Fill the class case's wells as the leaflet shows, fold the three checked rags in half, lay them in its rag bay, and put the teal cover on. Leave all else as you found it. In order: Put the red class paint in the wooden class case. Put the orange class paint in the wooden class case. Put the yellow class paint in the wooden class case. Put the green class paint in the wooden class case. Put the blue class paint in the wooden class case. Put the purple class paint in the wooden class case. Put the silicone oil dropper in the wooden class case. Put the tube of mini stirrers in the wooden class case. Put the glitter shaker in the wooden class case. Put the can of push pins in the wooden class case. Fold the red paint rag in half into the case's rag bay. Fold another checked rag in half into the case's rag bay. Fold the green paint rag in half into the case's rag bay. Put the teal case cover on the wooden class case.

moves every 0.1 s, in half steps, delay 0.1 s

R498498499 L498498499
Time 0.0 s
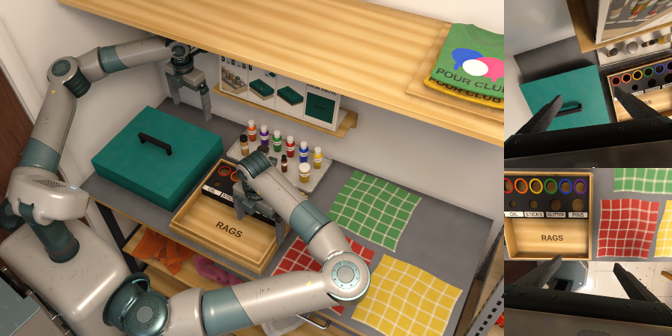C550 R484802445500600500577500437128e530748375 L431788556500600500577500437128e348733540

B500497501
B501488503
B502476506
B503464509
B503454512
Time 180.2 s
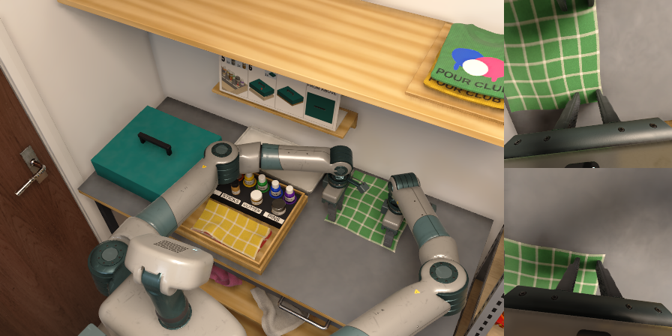C550 R583847459500600500448500415040e584762375 L543847486500600500448501415040e458773485

R481500471 L480502468
R477500465 L477502465
R477500465 L477502465
R477500465 L477500465
R477502465 L475502464
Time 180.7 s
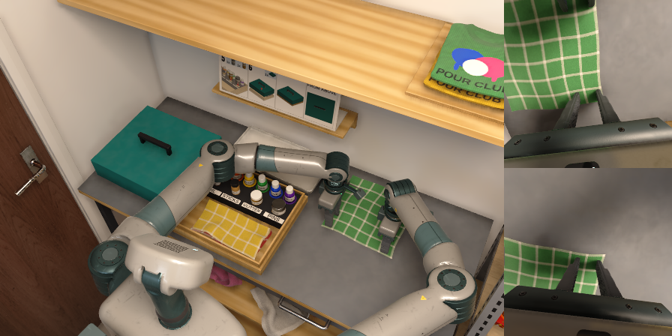C550 R579847453500600500448500415039e587761369 L540847479501600501448501415040e454774487

R477502465 L475502464
R477500465 L475502464
R477500465 L475502464
R477500465 L475502464
R477500465 L475502464
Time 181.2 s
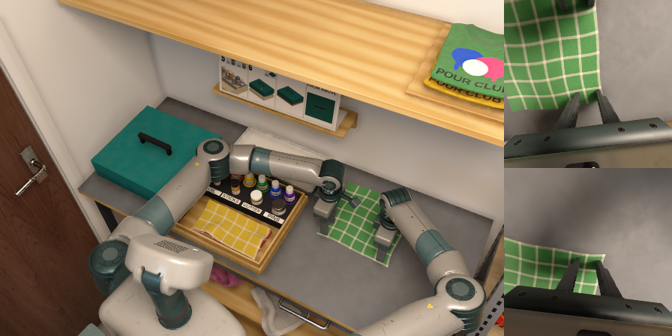C550 R575847446500600500448500415039e590760364 L535847472501600501448501415040e451774489

R477500465 L477502465
R478500468 L478502468
R481500471 L480502470
R485500477 L484502476
R490500483 L486502481
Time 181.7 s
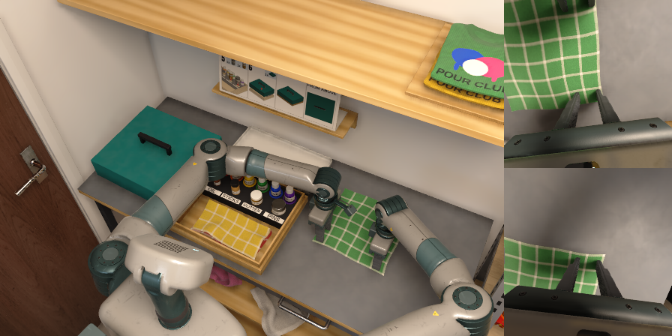C550 R571847440500600500448500415040e592760359 L531847466501600501448501415040e449775490

hold
R496502494
R497500497
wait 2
R497490497 L497492497
R498480499 L497480497
R503470508 L502470505
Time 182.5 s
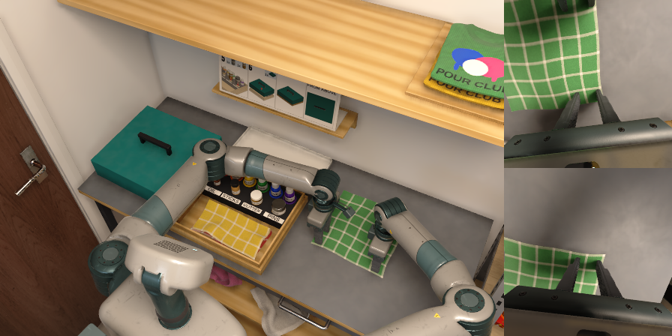C550 R570846438500600500448500415040e592760358 L531846465500600500448500415040e449775490

R510468519 L509468516
R517476533 L519476533
R523486544500498500500 L525486545
R529494552 L531494553
R531498553 L532498556
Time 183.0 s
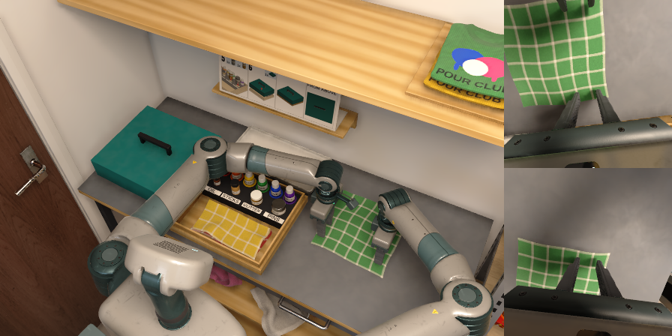C550 R575842446499600500448499414040e590758363 L535842472500600500448500415040e452772489

R529498552 L531500553
R526500547 L526502547
R520510536 L521512534
R512522524 L512522524
R504526510 L506526513
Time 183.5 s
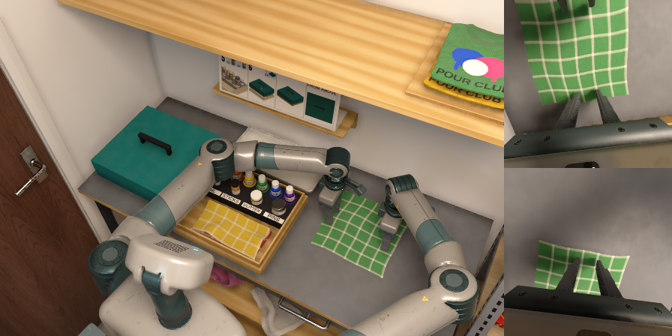C550 R580843455499600499448499414040e586761371 L541843481500600500448500415040e456773486

R500522504 L500520504
R498512499 L498512499
hold
hold
L498498499
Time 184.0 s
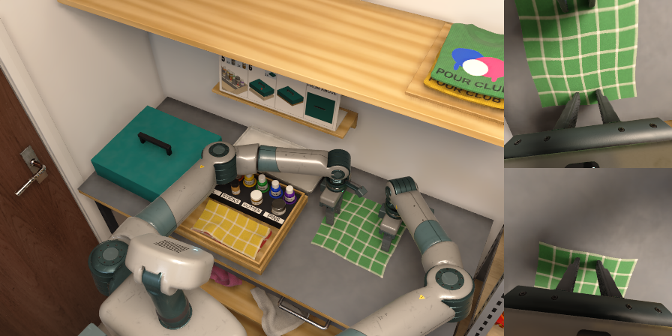C550 R581847456500600500448500414040e586763372 L541847482500600500448500415040e456775486

hold
hold
R498500499 L498500499
R498502499 L498502499
R498504499 L498504499
R498506499 L498506499
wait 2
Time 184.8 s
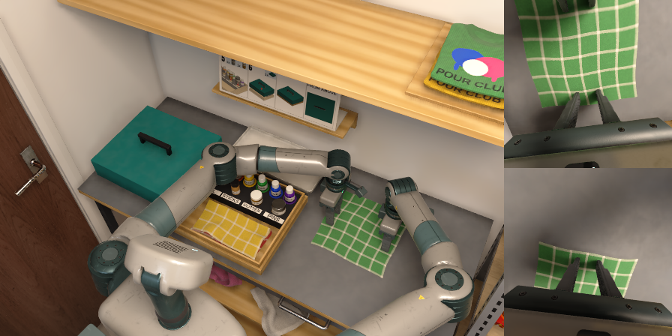C550 R581847456500600500448500414040e586763372 L541847482500600500448500415040e456775486

hold
R498504499
hold
R498504499500500500495 L498504499500500500495
hold
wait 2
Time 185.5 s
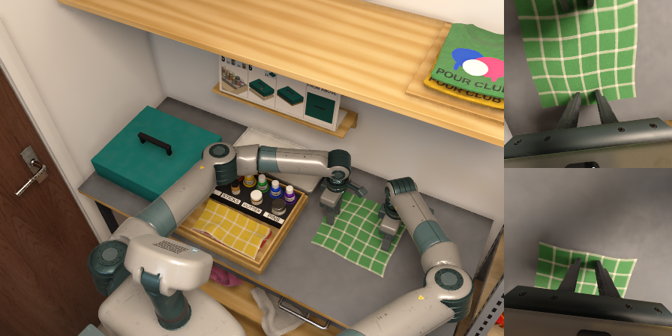C550 R581847456500600500448500414035e586763372 L541847482500600500448500415035e456775485

R498504499500500500495 L498504499500500500495
hold
R498504499500500500494 L498504499500500500494
hold
R498504499500500500495 L498504499500498500495
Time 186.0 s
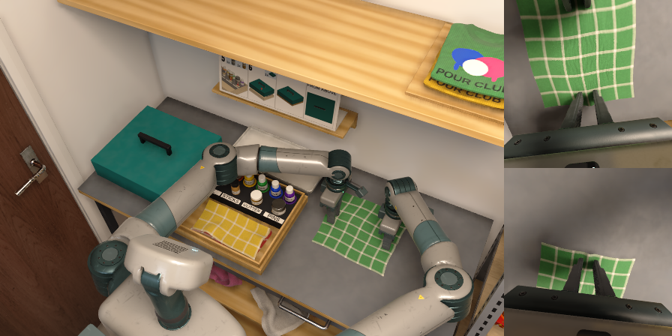C550 R581847456500600500448500414025e586763372 L541847482500600500448500415025e457775485

hold
R498504499500500500495 L497506501500500500495
hold
R498504499500500500495 L497504501499500497495
hold
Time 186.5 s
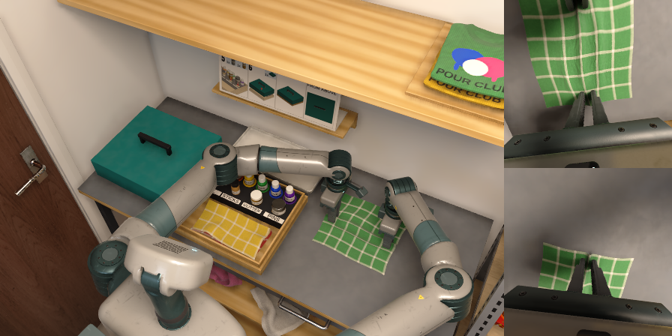C550 R581847456500600500448500414010e586763372 L542847482500600500448500415011e457775485

R497504497500500500497 L496504500500500500497
L496506500500500500500
R499504497500500500505 L496506499500500500504
hold
R499506497499500502497 L496504500500500500497
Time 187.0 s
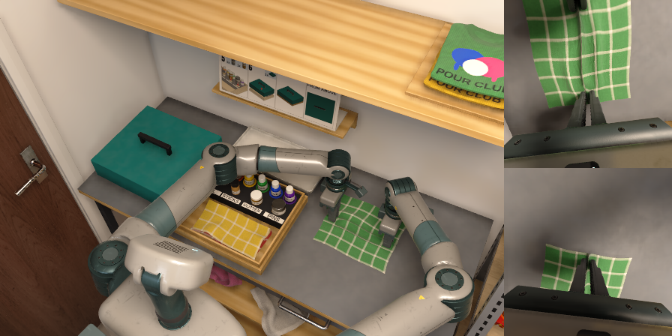C550 R581847456500600501448501414010e586763372 L542847482500600500448500415010e456775486

hold
R499504497
hold
R499504497498500499495 L496506499500500500495
hold
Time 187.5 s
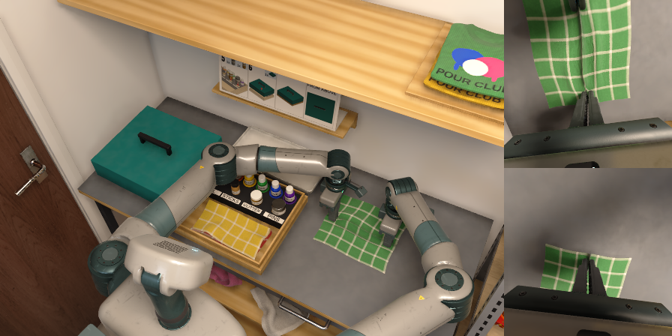C550 R581847456500600500448500414002e586763372 L542847482501600500448500415002e456775486

hold
L496504500
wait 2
R499498497 L496496500
R499488497 L496488499
R499478497 L498478499
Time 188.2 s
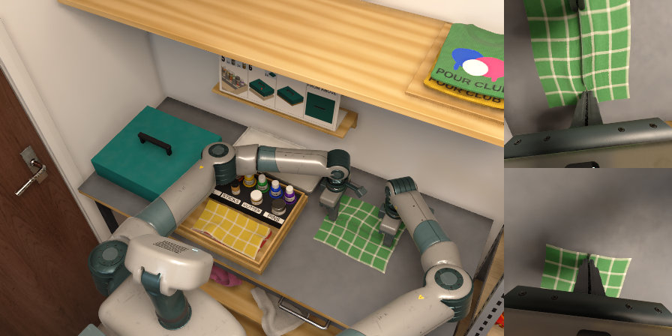C550 R581847456500600500449499414002e586763372 L542847482501600500448500415002e456775486

R499468497 L496468499
R497460497 L496460499
R497454497 L494454498
R497448497 L494448498
R497444497 L493444495
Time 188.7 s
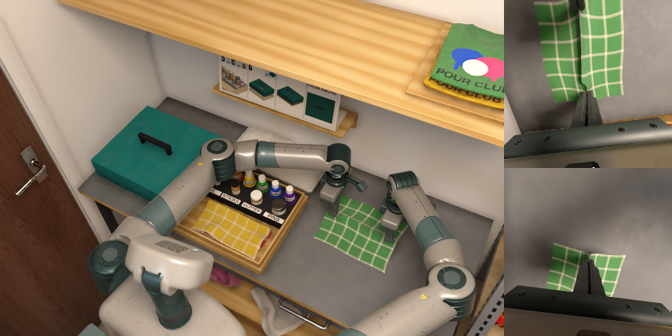C550 R581838456500600500449500414002e586758371 L541838482501600500448500415002e455771487

R495442496 L494442493
R495442496 L494440493
R497440497 L494442493
R497440497 L494442493e507466499
R497440497e497484503 L494442493e506464496
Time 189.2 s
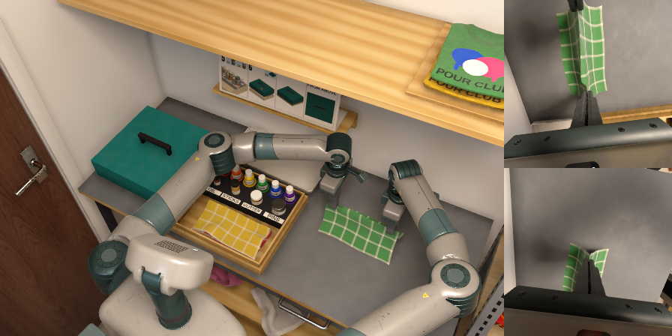C550 R580824455500600500448500414002e586752370 L541824481501600500448500415002e455764487

R495440496e495472502 L494442493
R495442496e494468500 L494442493
R495440496 L494442493
R495446496 L494444493
R497450497 L494450493
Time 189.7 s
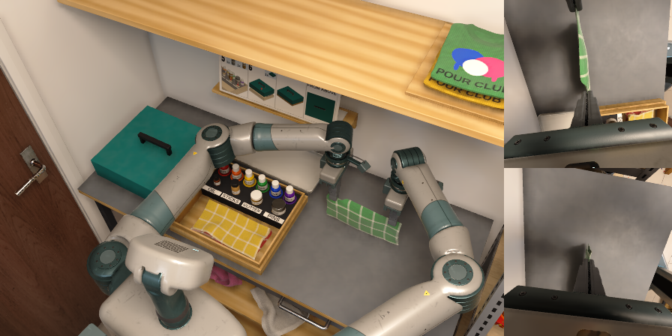C550 R580813454500600500449500414002e586745369 L540813480501600500448500415002e455756487

R497462497 L495462496
R496472499 L495472496
R496484499
hold
hold
